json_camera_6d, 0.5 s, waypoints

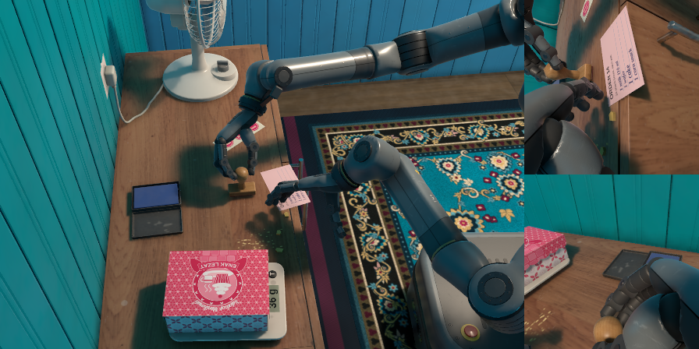R -46 -7 1301, 22 97 11, -95 24 -19, 23, tips 17 27 123, 25 67 125, 6 67 124, -14 61 121. L 98 100 1255, -24 91 33, 77 39 -51, 96, tips 18 35 109, 32 -129 107, 6 -131 108, -20 -130 105. Camera 1616, -1 -68 -73
{"right": {"position": [-0.046, -0.007, 1.301], "rotation": [0.213, 0.060, -0.975, -0.951, 0.241, -0.193], "gripper": 0.023, "thumb": [0.017, 0.027, 0.123], "index": [0.025, 0.067, 0.125], "middle": [0.006, 0.067, 0.124], "ring": [-0.014, 0.061, 0.121]}, "left": {"position": [0.098, 0.100, 1.255], "rotation": [0.591, -0.134, 0.795, 0.769, 0.391, -0.506], "gripper": 0.096, "thumb": [0.018, 0.035, 0.109], "index": [0.032, -0.129, 0.107], "middle": [0.006, -0.131, 0.108], "ring": [-0.020, -0.130, 0.105]}}

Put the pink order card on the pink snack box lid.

{"right": {"position": [-0.046, -0.005, 1.303], "rotation": [0.213, 0.060, -0.975, -0.951, 0.241, -0.193], "gripper": 0.008, "thumb": [0.020, 0.038, 0.120], "index": [0.024, 0.059, 0.122], "middle": [0.006, 0.063, 0.123], "ring": [-0.014, 0.061, 0.121]}, "left": {"position": [0.104, 0.093, 1.265], "rotation": [0.635, -0.226, 0.738, 0.704, 0.563, -0.433], "gripper": 0.096, "thumb": [0.017, 0.016, 0.120], "index": [0.029, -0.104, 0.124], "middle": [0.006, -0.106, 0.125], "ring": [-0.018, -0.107, 0.121]}}
